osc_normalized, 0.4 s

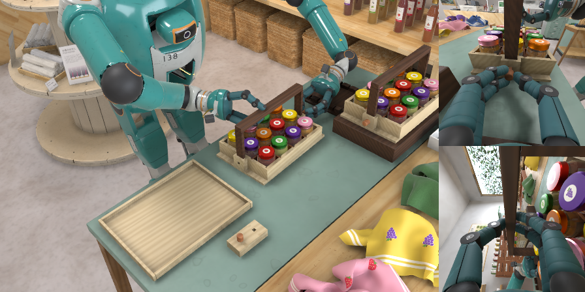R 490 -27 941, 93 36 1, 3 -5 -100, 10, tips 0 -16 145, 12 12 146, -12 11 145. L 492 168 835, 8 -97 -24, -100 -8 0, 5, tips 0 10 146, 12 -14 147, -12 -11 146. Base. Camera 1194 -779 1711, -58 49 -65, 70 71 -8

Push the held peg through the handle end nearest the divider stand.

[0.000, 0.000, 0.000, 0.000, 0.000, 0.000, 1.00, 0.000, 0.000, 0.000, 0.000, 0.000, 0.000, 0.000, 0.000, 0.000, 0.006, -0.047, -0.010, 0.000, 0.000, 0.000, 1.00, 0.000, 0.000, 0.000, 0.000, 0.000, 0.000, 0.000, 0.000, 0.000, 0.000, 0.000, 0.000]
